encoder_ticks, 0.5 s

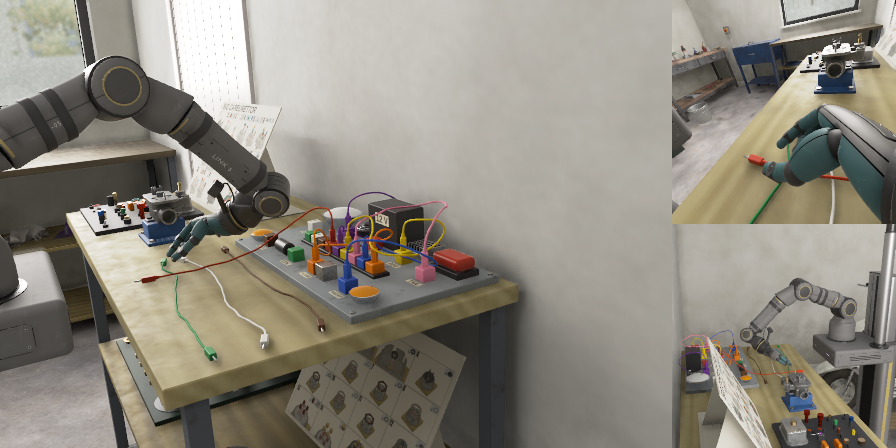R joints -12 60 -8 76 47 95 -83, 380 156 46, -81 -1 -58, 1 100 -4, 12, tips 13 22 105, 13 57 105, 5 36 62. Torso joints 578. Base. Camera 137 -942 378, 45 85 -26, 87 -48 -6
1917,2735,1958,2917,2579,3134,1102,12,13,22,105,13,57,105,5,36,62,578,0,0,2048

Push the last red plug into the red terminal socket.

1922,2737,1965,2929,2581,3119,1071,13,13,21,105,13,56,105,5,36,62,578,0,0,2048
